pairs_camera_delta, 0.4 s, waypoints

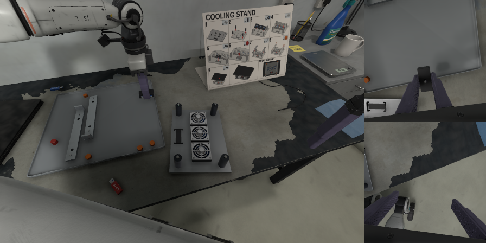R 366 60 337, 0 62 78, 97 20 -16, 128. L -138 -111 586, 0 62 79, -18 -77 61, 27. Base. Head 15 52. Camera 469, 0 -62 -78

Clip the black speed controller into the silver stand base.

R: position x=+0 y=+0 z=+0 | L: position x=+32 y=+33 z=-27 rotation rx=-0.1 ry=+18.6 rz=+23.5 grip=-10 | base forward=+0 left=+0 turn_left=+0.0 | head pan=-0.1 tilt=+0.0
